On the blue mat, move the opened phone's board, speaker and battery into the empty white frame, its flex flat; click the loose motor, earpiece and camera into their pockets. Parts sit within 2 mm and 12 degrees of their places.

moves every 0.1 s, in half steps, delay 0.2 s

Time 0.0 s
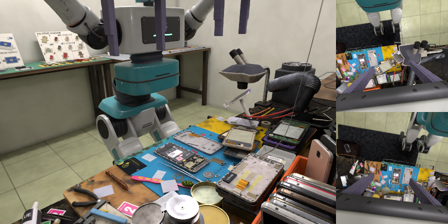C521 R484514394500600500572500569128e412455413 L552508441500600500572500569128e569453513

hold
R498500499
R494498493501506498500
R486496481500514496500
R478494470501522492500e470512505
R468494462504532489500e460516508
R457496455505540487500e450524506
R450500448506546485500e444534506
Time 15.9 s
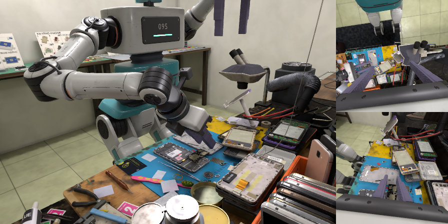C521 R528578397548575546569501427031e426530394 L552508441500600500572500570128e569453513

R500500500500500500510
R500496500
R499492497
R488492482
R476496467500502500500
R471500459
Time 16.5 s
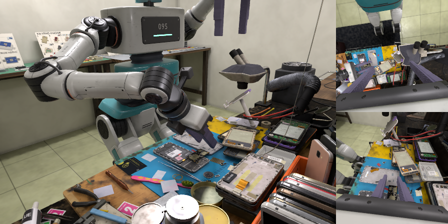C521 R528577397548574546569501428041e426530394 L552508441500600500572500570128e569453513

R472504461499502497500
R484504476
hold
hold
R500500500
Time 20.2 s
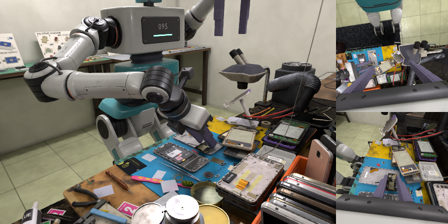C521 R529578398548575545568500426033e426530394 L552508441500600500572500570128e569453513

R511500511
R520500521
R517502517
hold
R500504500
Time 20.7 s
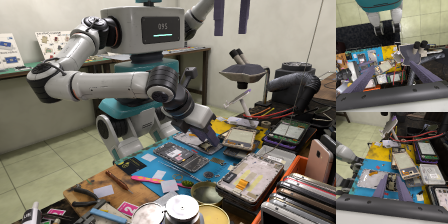C521 R531579401548575545568501427033e427531394 L552508441500600500572500570128e569453513

R500506500
R500508500
R500506500500500500503
R500504500
hold
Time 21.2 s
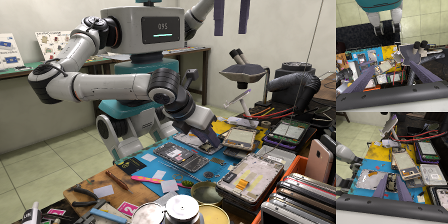C521 R532580401548575545568500427033e428532395 L552508441500600500572500570128e569453513

hold
hold
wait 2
R500496500
R500492500
R501492503501500498500
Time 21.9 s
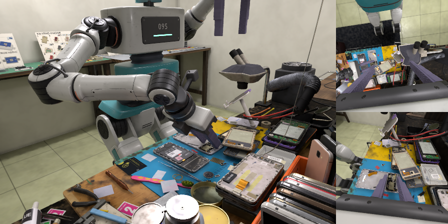C521 R532580401548575545568500427036e428532395 L552508441500600500572500570128e569453513

R503492503501500496476
R499496502
R496502499
R496504499
R499506497
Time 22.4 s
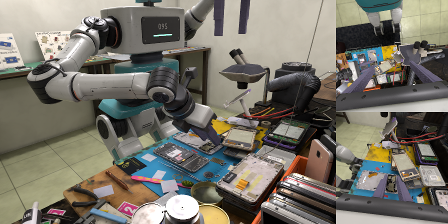C521 R532579401550574545568500426021e427532395 L552508441500600500572500570128e569453513

R500508500
R500512500
R500512500
R500516500
hold
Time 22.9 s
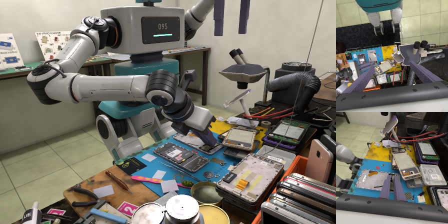C521 R531580401550574546568500427012e427532395 L552508441500600500572500570128e569453513

R500514500
hold
hold
R500500500
R496488499499500502540
R481482493501500503540
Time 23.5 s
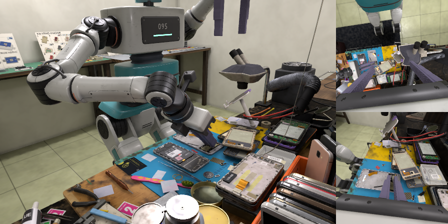C521 R531580401550574546568499427012e427532395 L552508441500600500572500570128e569453513

R464482483502500501540
R438490471500498500540
R418496461500496500540
R409500458502496501539
R413504459501496503500
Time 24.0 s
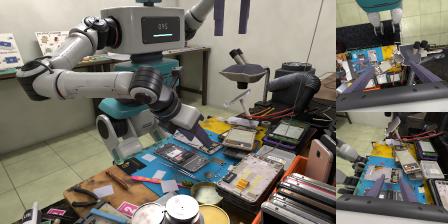C521 R521577397549574546569500427052e421530395 L552508441500600500572500570128e569453513

R431508468501496503500
R452510479
R474508490
R493504497
hold
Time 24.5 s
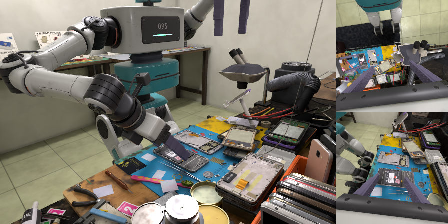C521 R502579388547574548570502429091e409526398 L552508441500600500572500570128e569453513

hold
R501506498
R503510499
R499508502
R499504504
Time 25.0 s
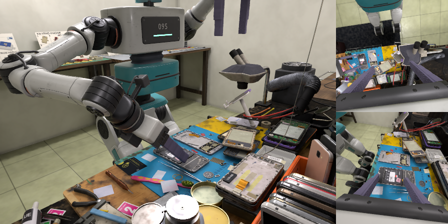C521 R502580388547574548570502429091e409526398 L552508441500600500572500570128e569453513

R497508503
R499516502500498500488
R497516501
R497516503497500501500
R497514503496500500500
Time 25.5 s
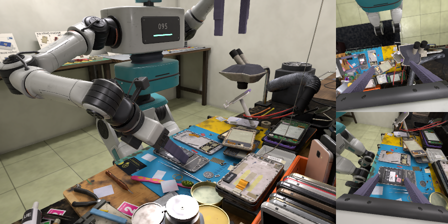C521 R502580388547574549571502429091e409526398 L552508441500600500572500569128e569453513

R497514501493500497500
R497514501493500495500
R497512501493500495500
R500510500491500494500
R500508500488500493500
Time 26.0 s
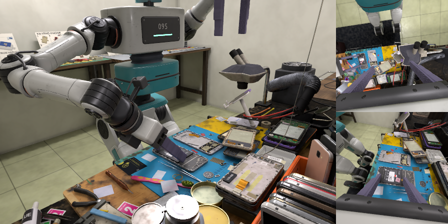C521 R502580389548573548571499429081e408526398 L552508441500600500572500570128e569453513

R500506500485500490500
R498506499485502488500
R498508495490514492500
R495510491494526498500
R497514492502520505500
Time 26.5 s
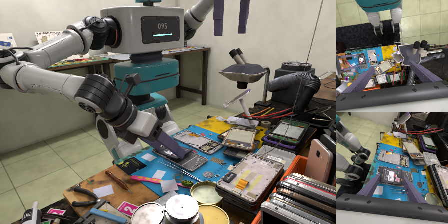C521 R502579389555573540569488429080e402524400 L552508441500600500572500570128e569453513

R499518497508506512506
hold
hold
hold
hold
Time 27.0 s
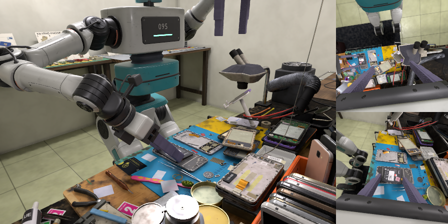C521 R501580388555574538561494421079e400522401 L552508441500600500572500570128e569453513

R499512502
R499510502
R499500502
R499488502
R505488504503492503500
R510494502507486505500
